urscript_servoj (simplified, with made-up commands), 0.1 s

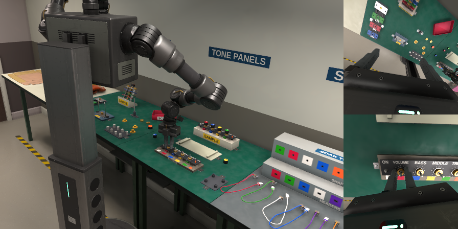R joints 37 42 -84 112 -72 -46 153, 290 -256 45, 0 0 -100, -4 -100 0, 20. L joints 132 35 -133 83 -78 35 130, 564 386 521, 0 0 -100, 0 -100 0, 110. Torso joints 930. Base. Camera -901 -885 778, 82 43 -38, 47 -88 3
right: servoj([0.6489, 0.7364, -1.4620, 1.9580, -1.2608, -0.8043, 2.6622])
right: rq_move(208)
left: servoj([2.2960, 0.6026, -2.3214, 1.4532, -1.3622, 0.6068, 2.2608])
left: rq_move(0)
set_torso([0.930])
set_base([0.000, 0.000, 0.0000])

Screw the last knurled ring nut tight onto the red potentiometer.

right: servoj([0.6827, 0.7356, -1.5144, 1.9594, -1.2355, -0.7941, 2.1248])
right: rq_move(179)
set_base([0.000, 0.000, 0.0002])
